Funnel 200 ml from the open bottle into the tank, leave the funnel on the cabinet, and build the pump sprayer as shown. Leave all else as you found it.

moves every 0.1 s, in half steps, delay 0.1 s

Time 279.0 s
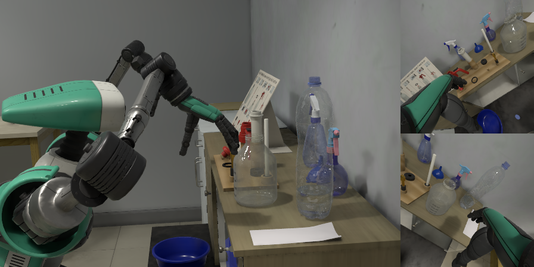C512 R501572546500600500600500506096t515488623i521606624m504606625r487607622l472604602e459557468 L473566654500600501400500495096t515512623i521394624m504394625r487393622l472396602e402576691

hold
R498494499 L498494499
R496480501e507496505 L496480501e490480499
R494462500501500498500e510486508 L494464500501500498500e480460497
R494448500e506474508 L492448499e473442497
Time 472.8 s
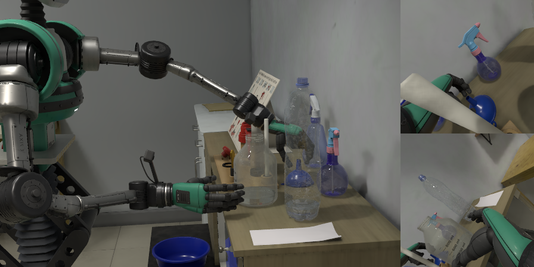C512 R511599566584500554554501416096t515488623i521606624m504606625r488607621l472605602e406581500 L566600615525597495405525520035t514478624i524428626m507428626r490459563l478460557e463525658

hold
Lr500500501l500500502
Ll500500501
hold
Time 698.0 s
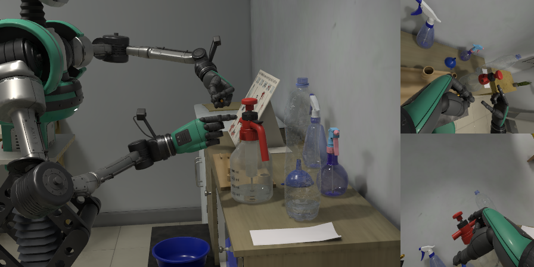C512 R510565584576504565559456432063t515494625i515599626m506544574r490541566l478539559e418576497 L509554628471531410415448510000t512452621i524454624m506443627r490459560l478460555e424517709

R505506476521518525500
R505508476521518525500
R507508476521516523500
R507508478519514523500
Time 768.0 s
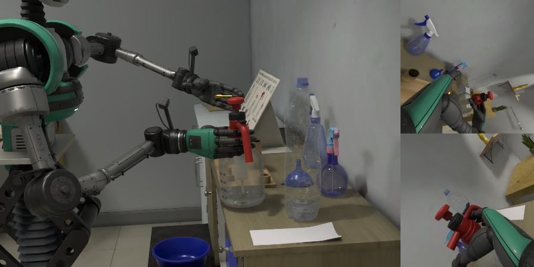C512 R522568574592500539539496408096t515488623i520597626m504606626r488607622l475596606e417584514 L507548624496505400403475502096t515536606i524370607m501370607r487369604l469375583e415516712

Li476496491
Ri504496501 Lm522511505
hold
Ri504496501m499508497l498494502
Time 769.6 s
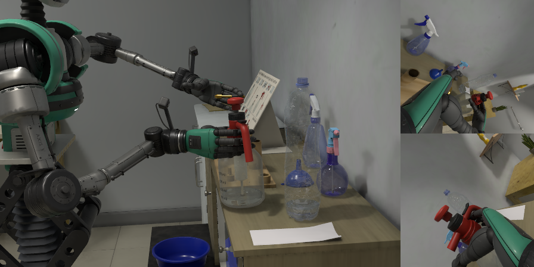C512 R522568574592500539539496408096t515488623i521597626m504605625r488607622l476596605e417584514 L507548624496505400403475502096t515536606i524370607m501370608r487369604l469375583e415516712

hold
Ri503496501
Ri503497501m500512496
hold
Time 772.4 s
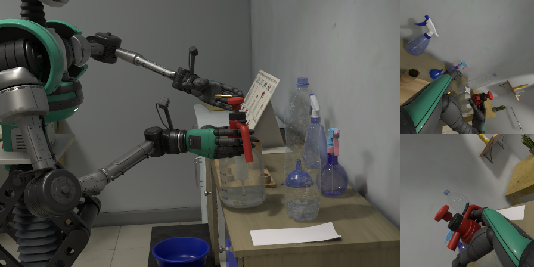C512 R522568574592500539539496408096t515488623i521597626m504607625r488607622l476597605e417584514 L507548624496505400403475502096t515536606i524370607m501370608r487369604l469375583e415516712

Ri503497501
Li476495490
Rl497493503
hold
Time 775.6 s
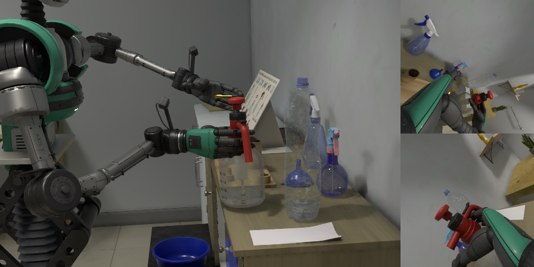C512 R522568574592500539539496408096t515488623i521605624m503607625r488607622l476597605e417584514 L507548624496505400403475502096t515536606i524370607m501369608r487369604l469375583e415516712

Ri504505498
hold
Ri503505498
Rm502506498 Lm522512504
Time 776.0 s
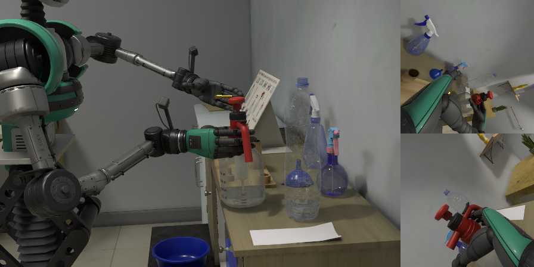C512 R522568574592500539539496408096t515488623i522606624m504608625r488607622l476597605e417584514 L507548624496505400403475502096t515536606i524370607m501369608r487369604l469375583e415516712

hold
R504496502
R512494504
R516492509500496500500m503505498
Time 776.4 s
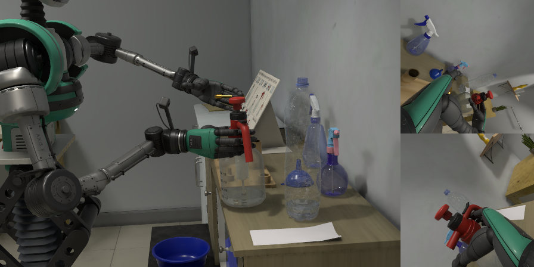C512 R523567574592500539539496408096t515488623i521606624m504607625r488607622l476597605e417584515 L507548624496505400403475502096t515536606i524370607m501369608r487369604l469375583e415516712

R516494509500488502500m503505499
R512496508500484502500e511490476
R508496506500482502500i502505498
R504496506502480502500
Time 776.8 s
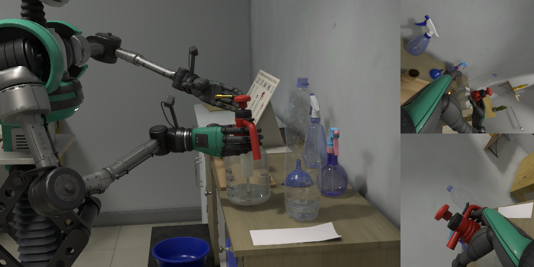C512 R526567577589500546546497411096t515488623i522605624m504607625r488607622l476597605e420583513 L507548624496505400403475502096t515536606i524370607m501369608r487369604l469375583e415516712

R504496506502478502500
R506498506500478502500m503504498
R506498506500480502500
R506498506502480502500
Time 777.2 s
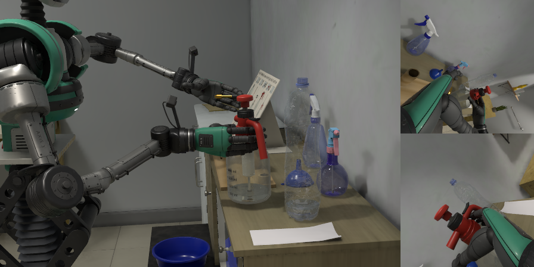C512 R527567579580501560560499420096t515488623i521606624m504607625r488607622l476597605e421581507 L507548624496505400403475502096t515536606i524370607m501369608r487369604l469375583e415516712

R506496506502478502500m503504499 Lm522512503
R508496506502478502500
R508498506500480502500l496494502
R506500508500480502500
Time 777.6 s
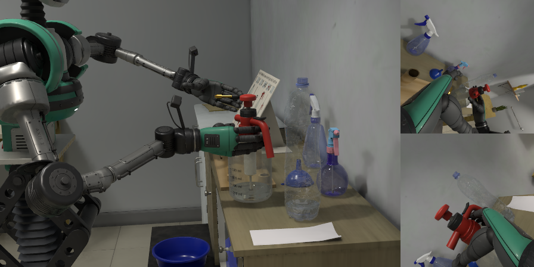C512 R528567581570501571571501430096t515488623i521606624m504607625r488607622l476597605e422578502 L507548624496505400403475502096t515536606i524370607m501370607r487369604l469375583e415516712

R506498508500480502500
R506498506502480502500 Li476496491
R506498506502480502500m502504499 Lm522510504
R508498506500480502500
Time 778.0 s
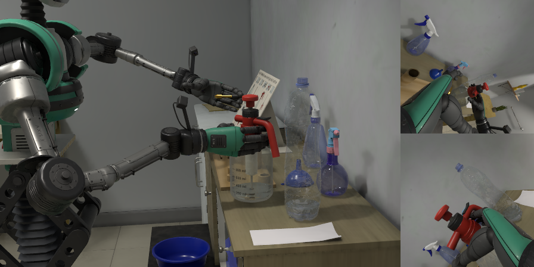C512 R529567583559501580580503441096t515488623i521606624m504607625r488607622l476597605e424575498 L507548624496505400403475502096t515536606i524370607m501370607r487369604l469375583e415516712

R508498506500478502500
R508496506502478502500m502503499
R506498506502480502500
R506498508500480502500l497493503
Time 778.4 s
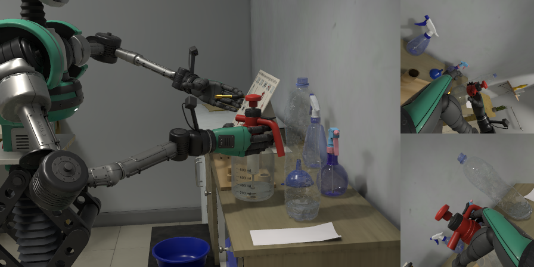C512 R530567585546501589589505454096t515488623i521606624m504607625r488607622l476597605e427571494 L507548624496505400403475502096t515536606i524370607m501370607r487369604l469375583e415516712

R508498508500480502500 Lm523511505
R508498506500482500500e523476485
R504504504500488500500e516482489
R500506502500494502500
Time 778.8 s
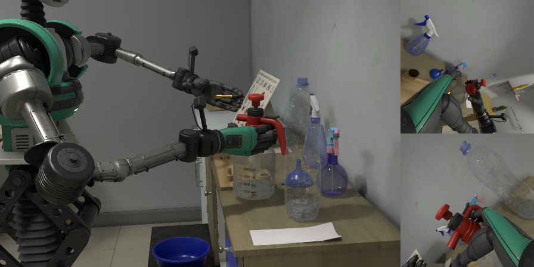C512 R531568587534500594594506466096t515488623i521606624m504607625r488607622l476597605e432567492 L507548624496505400403475502096t515536606i524370607m501369608r487369604l469375583e415516712

hold
R498496500500498500500 Li476495490
hold
Ri503505497 Lm522512504
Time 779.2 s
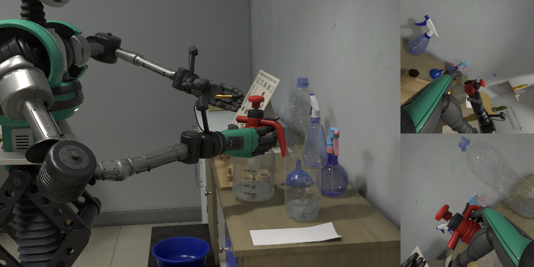C512 R531569587532500595595507468096t515488623i521606624m504607625r488607622l476597605e433565491 L507548624496505400403475502096t515536606i524371607m501369608r487369604l469375583e415516712

Lm522513504
Rm501503500
Ri504506497
Ri504507497
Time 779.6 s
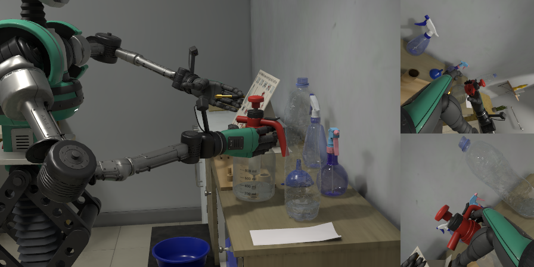C512 R531569587532500595595507468096t515488623i521605624m504606626r488607622l476596605e433565491 L507548624496505400403475502096t515536606i524371607m501370608r487369604l469375583e415516712

hold
Ri504508496
R500500500i504508496
R498506500m501502499
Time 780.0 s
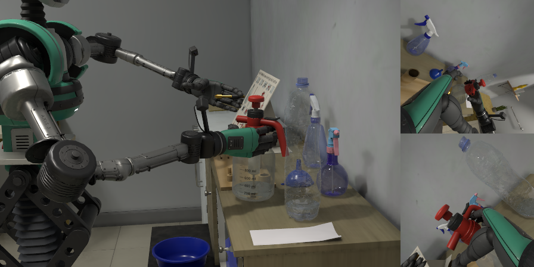C512 R531569587532500595595507468096t515488623i521606624m504607626r488607622l476596605e433565491 L507548624496505400403475502096t515536606i524371607m501370608r487369604l469375583e415516712

R498510500i504508496
R498510500498500498500i504509496m501502498 Lm522511504
R498510500498500494500l497494502
R498512500496500490500l497494502
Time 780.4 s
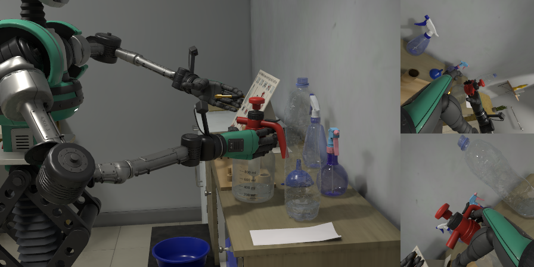C512 R531570587532501595595506468096t515488623i522607624m504606625r488607622l476596605e432567492 L507548624496505400403475502096t515536606i524371607m501370608r487369604l469375583e415516712

R500512502496500488500
R500512502496500488500i502506497l496495502
R502512500496500488500i501505497m501503500
R502514500496500488500
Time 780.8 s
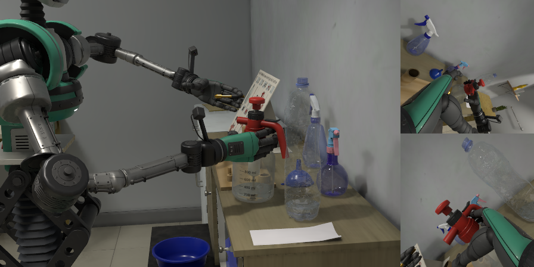C512 R531572587532500595595495468096t515488623i523610623m504606625r488607622l478594606e427573497 L507548624496505400403475502096t515536606i524371607m501370608r487369604l469375583e415516712

R502514500496500488500i500504498 Li475494491
R500514500494500486500i499502499l495497502
R500512498496500490500i498497501
R500508498i498496501m500503499 Li475496490
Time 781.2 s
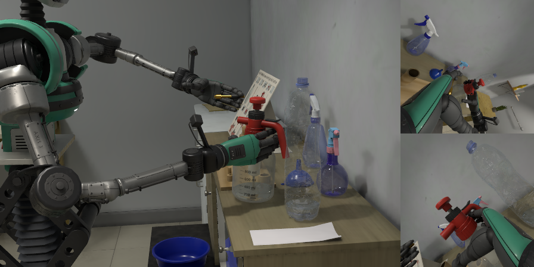C512 R531574587532501595594484469096t515488623i523610623m505606625r488607622l476593606e421581507 L507548624496505400403475502096t515536606i524369607m501370608r487369604l469375583e415516712

Ri499497501l496497501 Lm523510504
Rl496498501
Li476496490
hold
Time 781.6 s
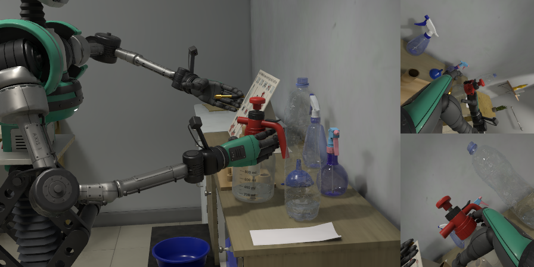C512 R531574587532500595594483469096t515488623i521603625m505606625r488607622l476594606e420582510 L507548624496505400403475502096t515536606i524370607m501369608r487369604l469375583e415516712

Rl497498501
Rm499503499l498498500 Lm522512504
hold
Rl498499500
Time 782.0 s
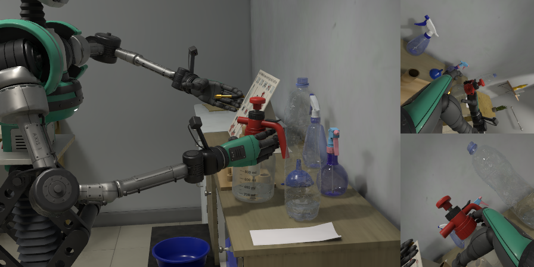C512 R531574587532500595594483469096t515488623i521603625m504607625r488607622l475594606e420582510 L507548624496505400403475502096t515536606i524371607m501369608r487369604l469375583e415516712

R502500500
R500498500l498498501
R500496500i500503499m499502500
R500496500500500500500i500504499l499497501
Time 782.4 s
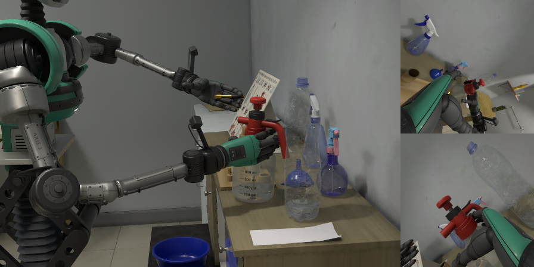C512 R531574587532500595594483469096t515488623i521603625m504607625r488607622l475595606e420582509 L507548624496505400403475502096t515536606i524371607m501369608r487369604l469375583e415516712

R500496500i500503499m500502500
R500496500l500497501
Rl500497501
Rm502503499l500496502
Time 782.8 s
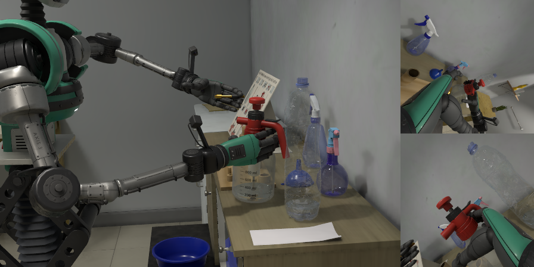C512 R531573587532500595594484469096t515488623i521606624m503606626r488607622l474593606e420582509 L507548624496505400403475502096t515536606i524371607m501369608r487369604l469375583e415516712

hold
hold
Lm522512504
Rl500497501
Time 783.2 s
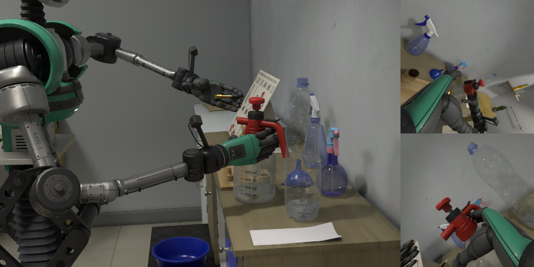C512 R531573587532500595594484469096t515488623i521606624m503605626r488607622l474593607e420582508 L507548624496505400403475502096t515536606i524371607m501369608r487369604l469375583e415516712

Rm502505499l501497501
Rt500502501i500498501m502502499r500498500l498487504
Rt500507501i500493501m501495499r500493500l498490503
R500496500t500508502i500492502m501501500r500494500l498499501
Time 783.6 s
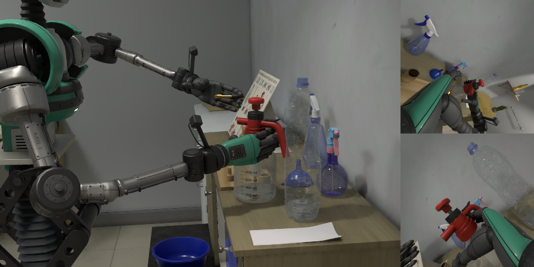C512 R531573587532500595594484469096t515488623i521605624m504602626r488606622l474592608e420582508 L507548624496505400403475502096t515536606i524371607m501370608r487369604l469375583e415516712

Rt500517503i500491502m501498499r500492500l499507498 Li475494491
Rt501531503i500485503m501495500l499506498
Rt501535500i499483502m501491499r500496500
Rt501526498i499486501l500501500
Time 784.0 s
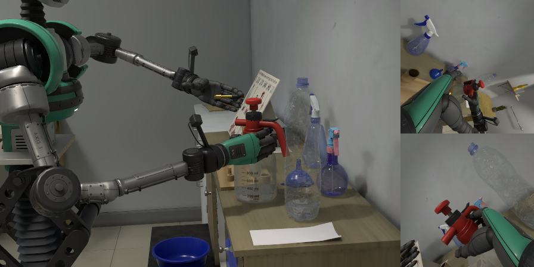C512 R531573587532500595594483469066t515512627i521591628m504595626r488597622l473596606e420581508 L507548624496505400403475502096t515536606i524369607m501370608r487369604l469375583e415516712

Rt501514497i500491499m500494500r500496500l500498501 Li475497491
Rt500507497i500490498m500494500r500494500l500493503
Rt500512495i500482497m500484499r500489500l500502499
Rt499507497i500487498m500487499r500486500l500494502 Li476497490m522511503
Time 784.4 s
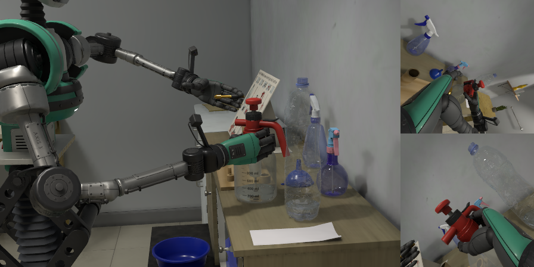C512 R531573587532500595594483469049t516521626i521583627m504587626r488592622l473594607e421581508 L507548624496505400403475502096t515536606i524370608m501370608r487369604l469375583e415516712

Rt499504498i500493499m500492499r500484500
Rt499501499i500496499m500498500l500493503
Rt498501500i500497500r500499500l500497501
Rt498501500i500498500r500499500
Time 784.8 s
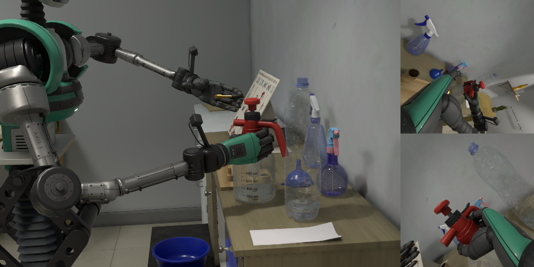C512 R532573587532501595594483469046t516517624i521579625m504578625r488578622l473591609e421581508 L507548624496505400403475502096t515536606i524371607m501370607r487369604l469375583e415516712

Rt499501500i500499500m500501500l500499500 Li476495490m522510504
Ri500499500
Rt500500499i500500499r500499500l500501500 Li476494490
Rt500499500i500501500m500501500r500501500l500500501
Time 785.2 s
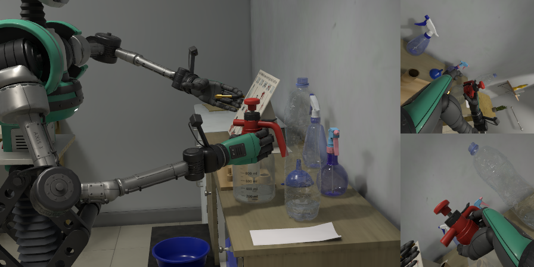C512 R531573587531501595594483469048t516516625i521580626m504578625r488579622l473590608e421581508 L507548624496505400403475502096t515536606i524371607m501369607r487369604l469375583e415516712

Rt500498500i500502500m500502500r500502500
Rt500497500i500502500m500503500r500503500l500502499
Rt500496500i500504500m500505500r500505500l499505498
Rt499490500i500509500m500510500r500510500l499510496 Li475495491
